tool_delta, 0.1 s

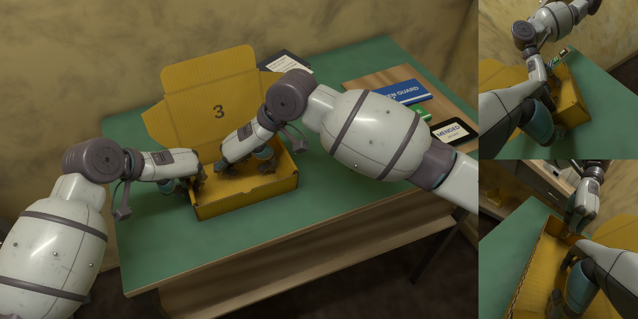R -50 700 541, 5 99 12, -100 6 -7, 28, tips 24 25 133, 25 92 135, 9 54 93. L -179 671 482, 6 98 20, -87 15 -46, 0, tips 21 -42 152, 25 -68 153, 9 -57 78. Base. Camera 710, -8 77 64, 99 10 0

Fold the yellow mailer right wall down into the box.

R498507475492501500502t500498501m500501500 L502501509500501500499t501492498i500502499m500501501 B500500500
